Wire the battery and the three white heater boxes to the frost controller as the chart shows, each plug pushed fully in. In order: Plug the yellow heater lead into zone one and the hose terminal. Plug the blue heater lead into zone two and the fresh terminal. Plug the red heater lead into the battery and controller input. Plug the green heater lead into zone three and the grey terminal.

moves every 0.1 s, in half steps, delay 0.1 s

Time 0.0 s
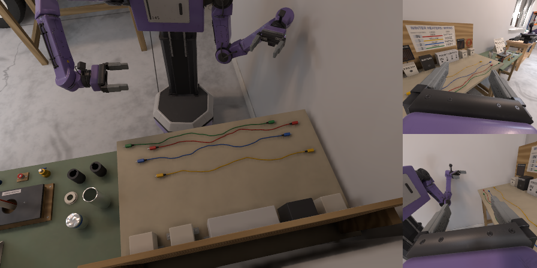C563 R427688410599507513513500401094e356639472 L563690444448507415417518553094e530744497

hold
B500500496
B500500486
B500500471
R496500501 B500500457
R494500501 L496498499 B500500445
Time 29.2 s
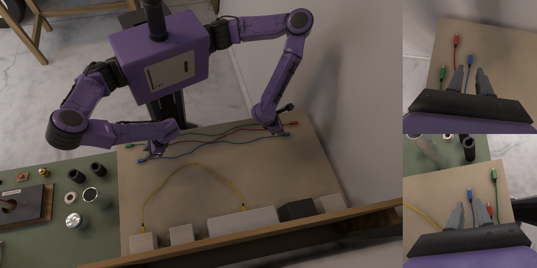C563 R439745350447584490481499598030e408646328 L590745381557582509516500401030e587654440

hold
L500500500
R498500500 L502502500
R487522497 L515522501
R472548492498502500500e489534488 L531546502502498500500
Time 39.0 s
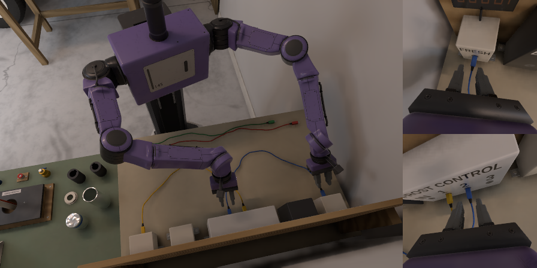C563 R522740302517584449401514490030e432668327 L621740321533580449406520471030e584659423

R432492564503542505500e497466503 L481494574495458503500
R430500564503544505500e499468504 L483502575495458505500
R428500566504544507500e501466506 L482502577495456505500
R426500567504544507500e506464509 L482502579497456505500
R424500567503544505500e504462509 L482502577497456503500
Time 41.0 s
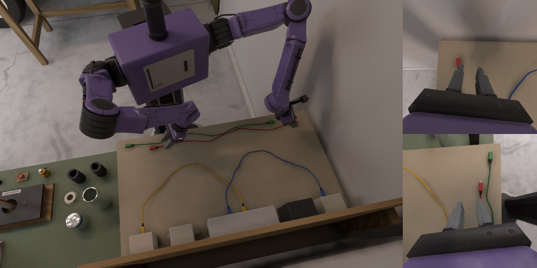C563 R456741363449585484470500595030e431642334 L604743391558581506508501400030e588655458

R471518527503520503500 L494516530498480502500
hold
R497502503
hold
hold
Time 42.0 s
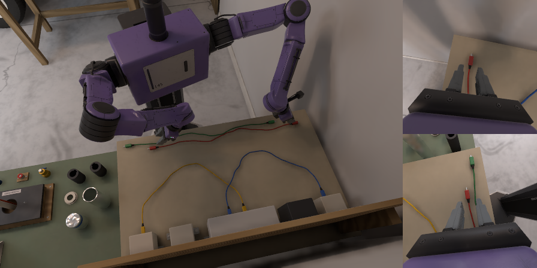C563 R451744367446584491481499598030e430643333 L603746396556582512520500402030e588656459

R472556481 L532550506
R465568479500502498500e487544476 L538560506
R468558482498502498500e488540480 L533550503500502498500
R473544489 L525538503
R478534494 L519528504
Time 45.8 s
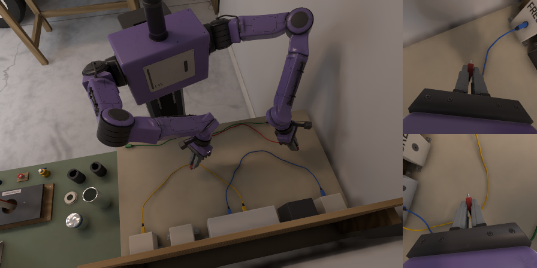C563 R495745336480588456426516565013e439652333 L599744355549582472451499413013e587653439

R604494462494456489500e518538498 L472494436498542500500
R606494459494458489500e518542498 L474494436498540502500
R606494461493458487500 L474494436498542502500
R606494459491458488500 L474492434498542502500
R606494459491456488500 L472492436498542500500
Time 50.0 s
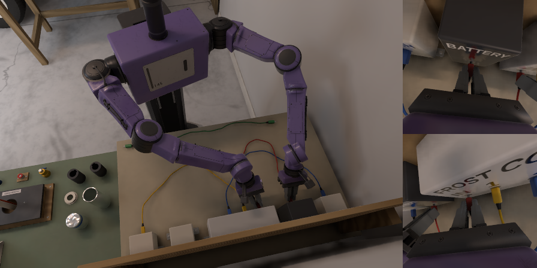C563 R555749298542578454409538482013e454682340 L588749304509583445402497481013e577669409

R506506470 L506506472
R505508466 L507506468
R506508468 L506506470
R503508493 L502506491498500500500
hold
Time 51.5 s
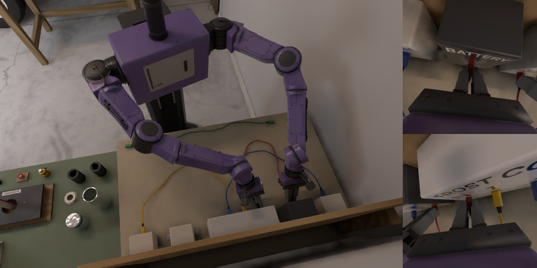C563 R556749297543578454410539481013e454681340 L589749303509582444402497481013e577668409

R499506504
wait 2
R500500500500500500500
hold
L501504504
hold
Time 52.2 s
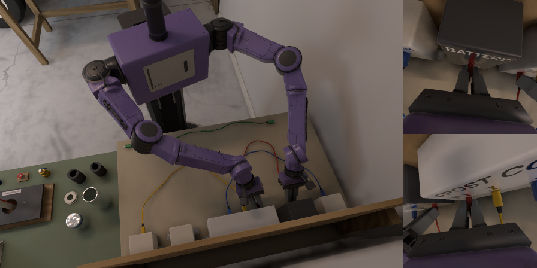C563 R556749297543577454410539481013e454680339 L589749303509582444402497481013e578668409

R500500500500500500517 L501504504502500500517
hold
hold
hold
R498492509500502502500 L497492507500498500500
R494472528503506503500 L494472522500496500500
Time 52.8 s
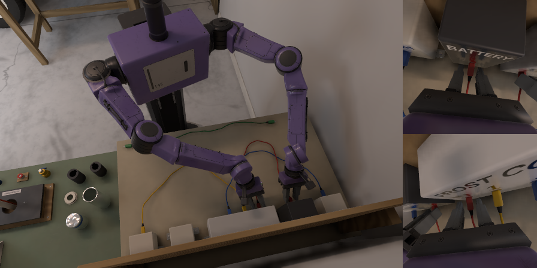C563 R556749297543577454410539481030e454680339 L589750304509583444402497481030e578668410

R482452549503510505500 L490454541500492500500
R462442563501518506500e480440482 L489444562500486500500
R437450569500526508500e469436480 L487450572500480500500
R410472566501534512500e470444482 L488466576502472500500
R392494560503538514500e470448486 L489486574502466500500
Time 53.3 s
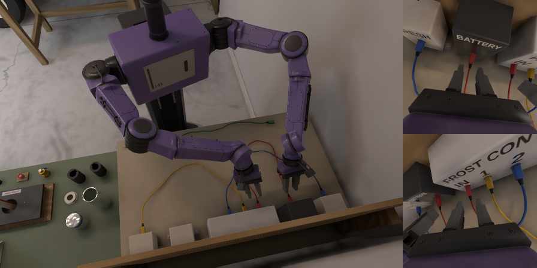C563 R548739309534579449407535494030e449667335 L587740315514582445404497471030e582655421

R385506555503540514500e473454489 L491500573502462500500
R383510553503542514500e478456494 L491508575502460500500
R381510556501542516500e484458499 L490510580502460500500
R381508556501542516500e491460504 L491510582502460500500
R379508556501540516500e491458506 L490508580502460500500
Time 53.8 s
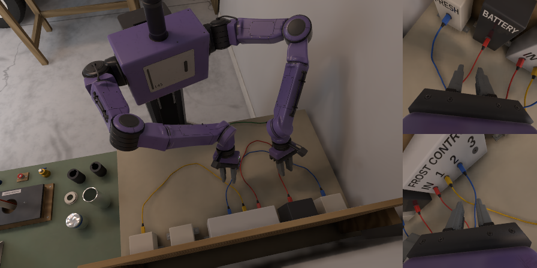C563 R521740322509582444407526524030e443657334 L584740333530583452418498444030e583649429

R379508556503542516500e491458508 L492508579502460500500
R379510554503542516500e494458511 L492508577502460500500
R379510556501542516500e497460513 L490510578502460500500
R379508556501542516500e497462515 L490508578502462500500
R379508556501542516500e497466513 L490510580502462500500
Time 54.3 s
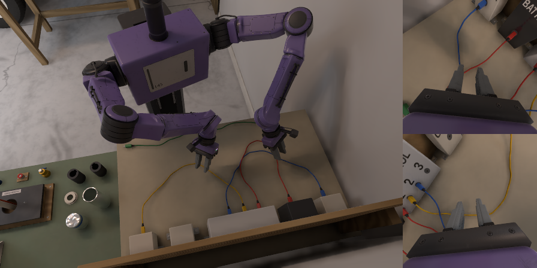C563 R493742335482582446417516553030e441647336 L582741351543583465439498421030e584647434

R379508556503542516500e494470511 L490508580502460500500
R379508556501542516500e494472509 L490508580502460500500
R377508557501542516500e491476508 L492508577502460500500
R379508556501542516500e491480504 L492510579502460500500
R379508556503542514500e486486501 L492510579504460499500
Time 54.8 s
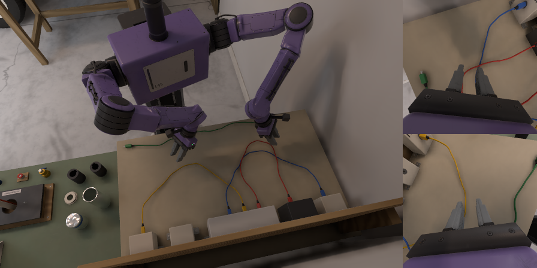C563 R465744348457580457437508577030e439641338 L580743369552583480466498406030e585647438

R381508556503542514500e485490499 L490510580504460499500
R379508556501542514500e482494494 L490510578502460500500
R379508556501542516500e481500490 L490512578502460500500
R381512558501542514500e479508486 L492516577502460500500
R391518554503538514500 L491518571502464500500
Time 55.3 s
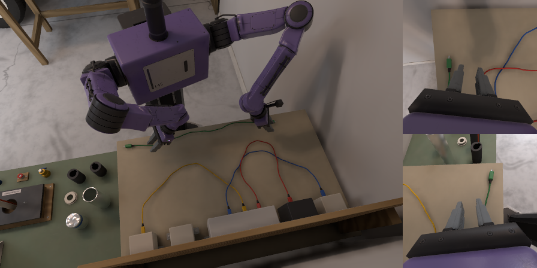C563 R438746361438574475464502593030e435640336 L578746387555583498497499400030e586648442

R409520544502532512500 L492516561502470500500
R435516532502524510500 L495512542502478500500
R465510518 L497508523
R487504507500506502500
L500500502500498500500
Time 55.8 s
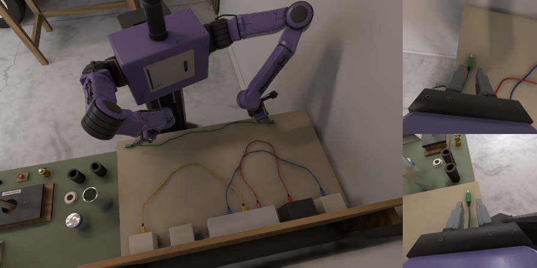C563 R422749369430570489483499599030e433643334 L576749398555583509516500401030e586650444

hold
hold
R486520491500508498500 L515522501500506502500
R472538483500516498500e470528476 L529542502500512502500
R466540485500514498500e470532476 L533546501500512502500
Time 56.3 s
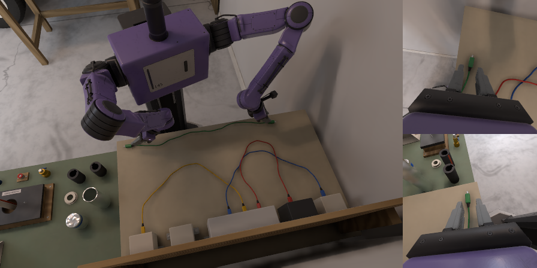C563 R420751368430570491487499599030e431645332 L578751398555583508515500401030e587651445

R473530489500508498500 L525534501
R479522496 L517526503
R484518499 L513522503
R490512500 L509514502
hold
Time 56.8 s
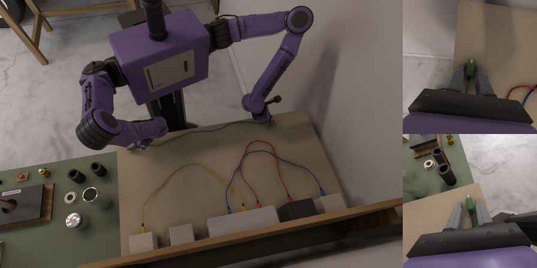C563 R414758367430571495492499600030e428649330 L583758399554584506511500401030e588655445

R498502498
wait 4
L500500498
hold
hold
L500498498
hold
hold
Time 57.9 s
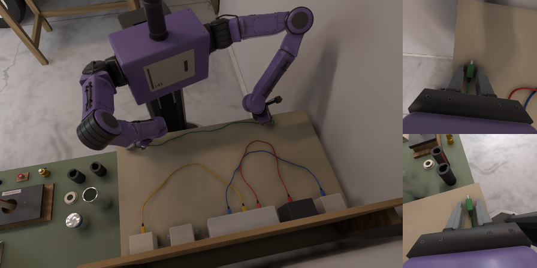C563 R414758367430571495492500600030e428649330 L583759399554584506510500401030e588655445

R498502498500500500470 L498500498500500500470
hold
hold
hold
R500498498500500500500 L497496497
R512484479500494500500 L491482477500504500500
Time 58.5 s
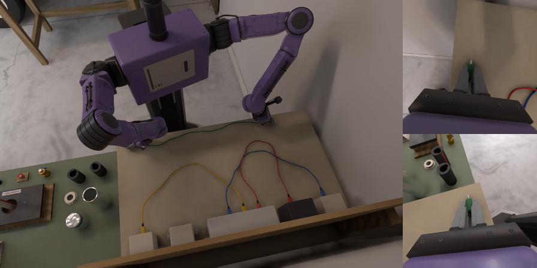C563 R414758366430571494492500600013e428649330 L583759398554584506510500401013e588655444

R525466454500484500500e482462510 L484466454498510500500
R542450428500476498500e475446518 L473452432498514500500
R552446417498472498500e473446518 L464448418497518503500
R554454419498466498500e485458517 L453454412497526505500
R555468429498460498500e499474515 L443466412495532505500
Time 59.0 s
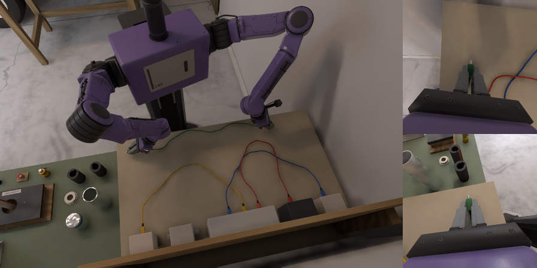C563 R422749353433572484477500597013e423639333 L578750385554584499501499400013e585650437

R554478437497456497500e506484511 L435478414493538506500
R555486441497456497500e508492507 L428486413493540506500
R555490441497456497500e505498503 L425492414493540506500
R554494444497456497500e500502500 L423494414493540506500
R555494443497456497500e495504497 L423496414491540508500
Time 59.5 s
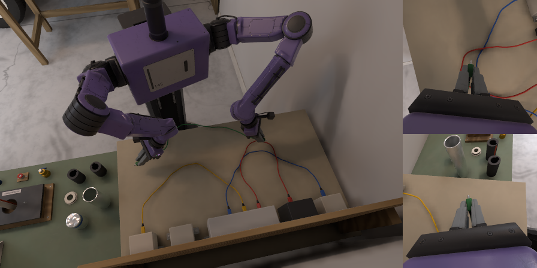C563 R435745339444573461445502583013e424637334 L562745365548586480471494404013e580648423

R555494443497456497500e491504494 L423494414491542508500
R555492443497456497500e486506493 L423494414491542506500
R556494445497456495500e480508492 L423494416491542506500
R555494443497456495500e473510489 L423494414493540506500
R555494443497456495500e469512488 L425494414493540506500
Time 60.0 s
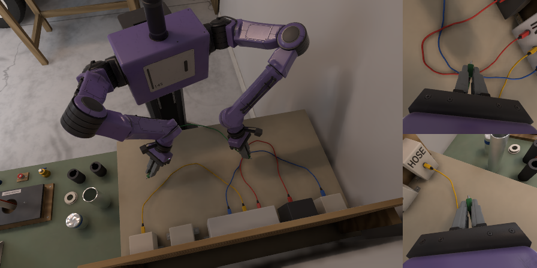C563 R448743325463573443420505559013e420638333 L544744345534586462442487419013e575650412

R555494443497456497500e467514487 L425494414493542506500
R555494443497456497500e465516487 L425494414491542508500
R555494443497456497500e461516488 L425494416491542508500
R556494445497456495500e459516488 L425492414491540506500
R555494443499456494500e455518489 L425492414491540506500
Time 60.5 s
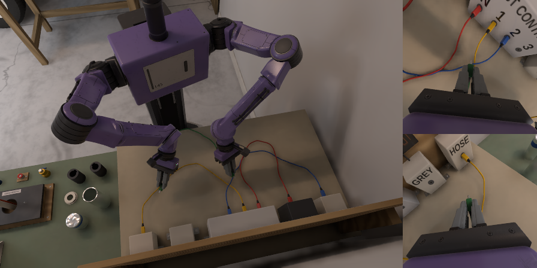C563 R461742312487572432404508528013e413642330 L526743325515585449420480443013e568654402

R554496444499456496500e457518491 L425494414493540506500
R549502441499456496500e457520491 L437502415493540506500
R544510439497458497500e465522491 L450512417493538506500
R535522435497464497500e473528489 L475526421493530506500
R527534435499472496500e485534489 L493534428495522503500
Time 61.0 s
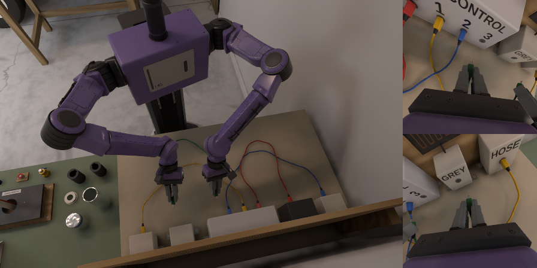C563 R473742298512571431401511494013e405647328 L511743305495583444408475471013e560662393

R518536441499480496500e490532490 L506534441495516503500
R511530455500486498500e492528491 L509530455497512503500
R503520475e497518495 L507518476
L506508491
R500502500
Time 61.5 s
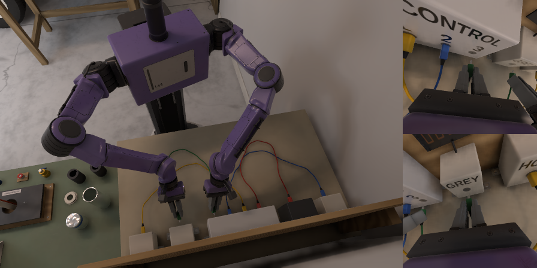C563 R476749287521571433402512481013e404652326 L511750294487581443406472481013e557669390

hold
hold
L500500500
hold
hold
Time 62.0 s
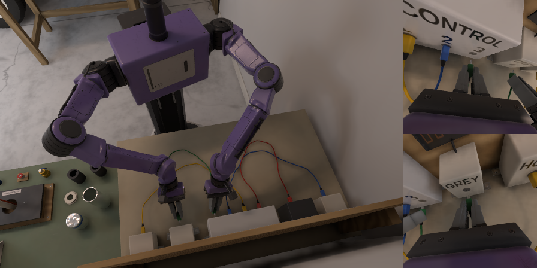C563 R476749287522571433402512481013e404652326 L511750294487581442406472481013e557669390

L498500502
hold
L500500502
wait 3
R500500498 L500500498
R503500495 L501498494
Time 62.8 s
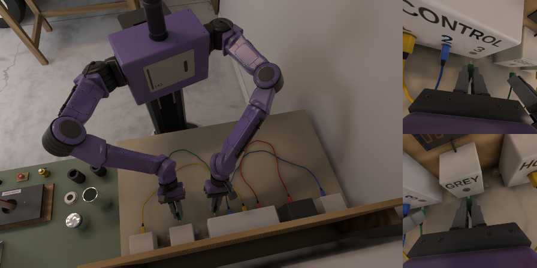C563 R476749287522571433402512481013e404652326 L511750294488581442406472481013e557669390

R504500491 L502498489
R506498491 L503496487
R506498489 L503498487
R504498489 L503498487
R503500487 L503500487
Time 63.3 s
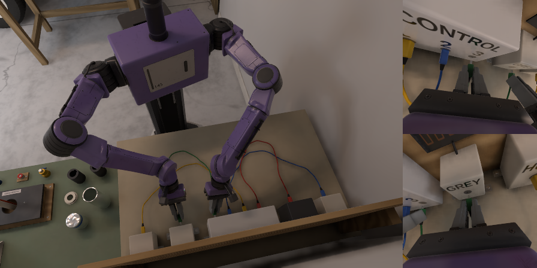C563 R478749285521571433402512481013e405652326 L512749291487581443406472481013e556670389

R501500487 L503500487
R501500487 L501500487
R501500487 L501500487
R503500485 L503502485
R504502481500500498500 L505502483
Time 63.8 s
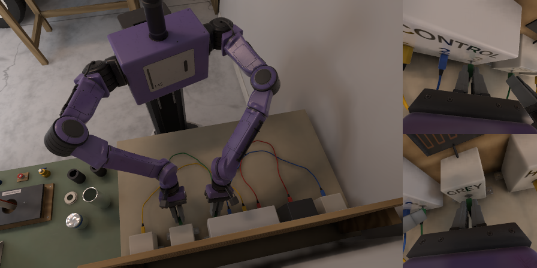C563 R478749283522571433403512481013e406652326 L512749289487581443406472481013e554671388

R504502479 L504504479
R503502475 L503504477
R504504472 L504504472
R506504468 L506504468
R505504466 L506506468
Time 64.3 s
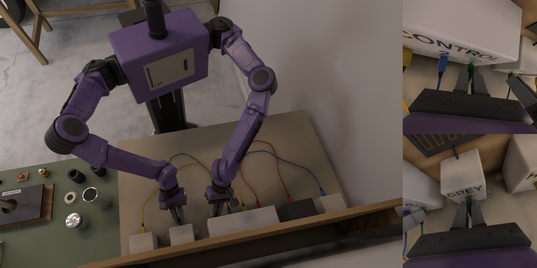C563 R478749281522572434403512481013e406652326 L513749288487581443406472481013e553673387

R501506494500500500500 L500506492500500500500
L502506491498500500500
hold
hold
hold
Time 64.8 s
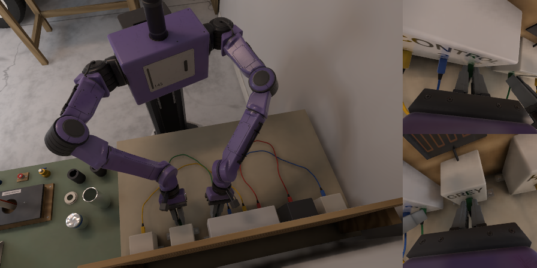C563 R478749281522571434403513481013e406652326 L513749288487581443406472482013e553673387

hold
R499504494498500500500 L501504494498500498500
R498504498 L499504496
R498504500 L500504500
R497504503 L498504502
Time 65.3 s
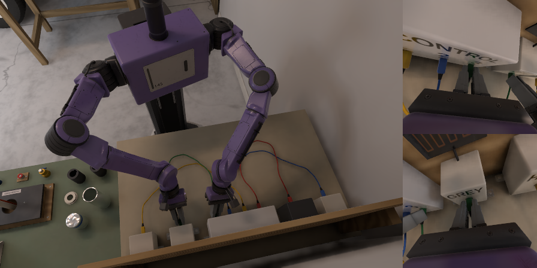C563 R478749281522571433403512481013e406652326 L513749288488581442406472482013e554672388

hold
hold
hold
R500500500500500500500
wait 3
R498500500500500500517 L498504502502500500517
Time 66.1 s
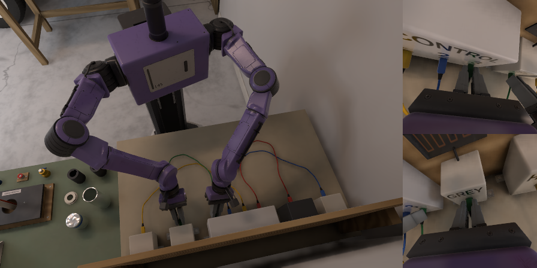C563 R478749281523570433403512480013e406652326 L513749288488580442406472482013e554672388

hold
hold
hold
R499486513 L499486513
R494456540502502502500 L496456538
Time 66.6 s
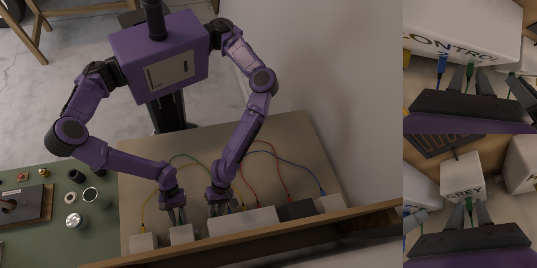C563 R478748282523570433403512480030e405652326 L512750288488581442406473481030e554671388

R492430569 L494428567
R497422591500500500500e479444525 L496418589
R505428601500500500526e488450523 L503424602500500500526
R512438606e507452523 L512438606
R513454591e519458521 L514454593
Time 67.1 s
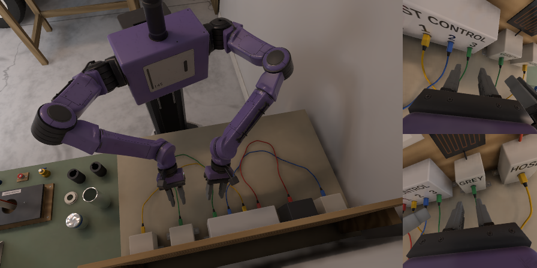C563 R478732301522571433403513481056e402640331 L512733308488580442406473482056e567655400

R510476557 L510476557
L503490524
hold
R497502497500500500500
hold
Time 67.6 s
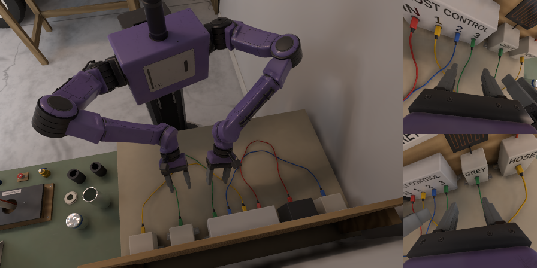C563 R479729308522571433403512481056e404636333 L513730315488581442406473481056e570652405

R500498502
hold
hold
hold
hold
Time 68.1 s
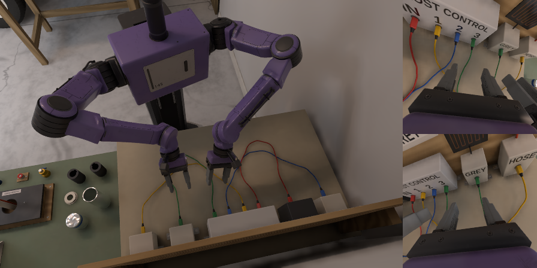C563 R479729308522571433403512481056e404636333 L513730315488581442406473481056e570652405

hold
R502500502
R503500503 L502500502
hold
L502500500
hold
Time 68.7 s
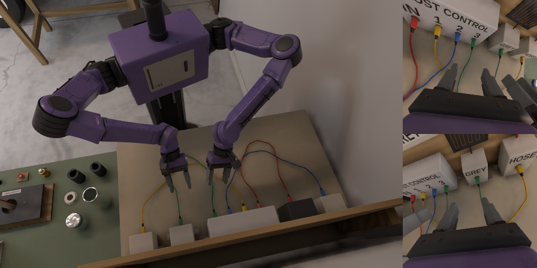C563 R479729309522571433403512481056e404636333 L514730315488581442406473481056e570652405

R500498500
hold
hold
R500500500
hold
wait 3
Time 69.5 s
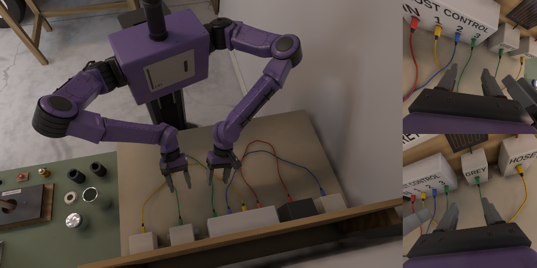C563 R479729309522571433403512481056e404636333 L514730315488581442406473481056e570652405

hold
hold
hold
hold
hold
